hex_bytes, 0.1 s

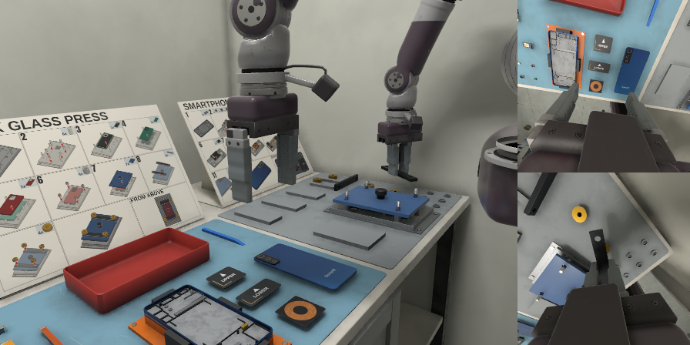R 346 243 914, 3 100 3, 98 -4 21, 19. L 5 147 503, -1 100 1, 65 0 76, 88. Base. Camera 322, -1 25 97, 100 4 0

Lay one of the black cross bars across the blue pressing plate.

6EE7BC7E38147E79E4E158008008008008008000F8800800800
